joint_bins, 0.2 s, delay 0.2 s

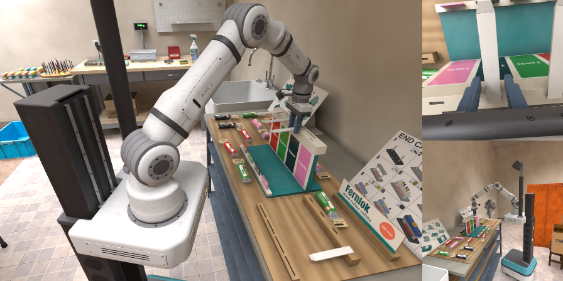R joints -48 42 81 1 58 27, 475 464 1051, -3 -1 -100, -35 94 0, 34. Torso joints 606. Base. Camera 289 -429 1491, -15 85 -51, 98 18 -1

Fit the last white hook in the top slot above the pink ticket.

128 124 128 128 132 128 83 128 128 128 128
